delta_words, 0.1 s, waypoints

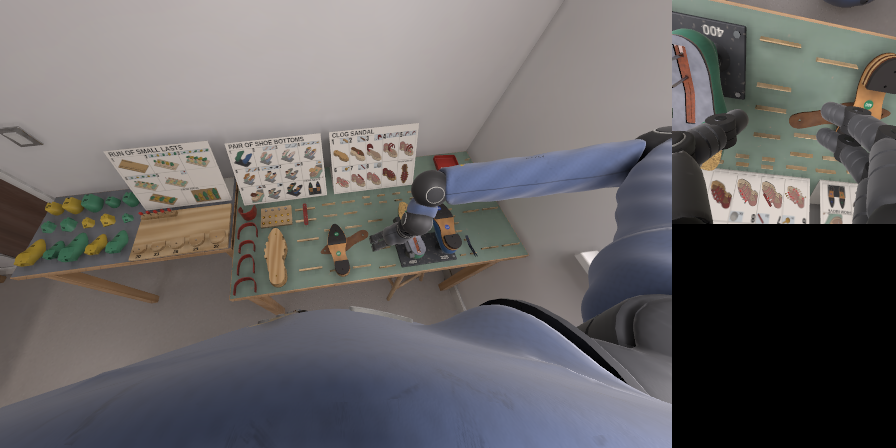R 196 774 358, -6 97 23, -97 0 -26, 75, tips 0 -49 176, 15 48 178, -15 48 178. Base. Camera 943, 0 87 49, 100 0 0

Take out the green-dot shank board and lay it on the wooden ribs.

R right 33 near 2 tipnear 3 cw 1 tipright 1 close 1t500499500i500500500m500500500 B500501500
